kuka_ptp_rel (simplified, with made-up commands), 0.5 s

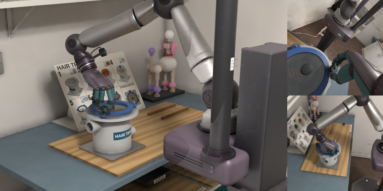R joints 4 44 40 80 -11 98 -151, 443 155 203, 0 0 -100, -99 -14 0, 22, tips 16 29 124, 24 66 125, 6 66 124, -10 42 56, -22 42 51. Torso joints 729. Base. Camera -712 1014 685, 71 -64 -29, -67 -74 0

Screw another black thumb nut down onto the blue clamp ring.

PTP_REL {A1 8.04, A2 -5.17, A3 -3.59, A4 7.15, A5 18.14, A6 -15.53, A7 22.93}
GRIP(6.8)
SET_thumb({thumb_x -1.5, thumb_y -2.8, thumb_z 0.9})
SET_index({index_x 0.2, index_y 1.5, index_z -0.1})
SET_ring({ring_x -0.9, ring_y 0.8, ring_z 0.1})
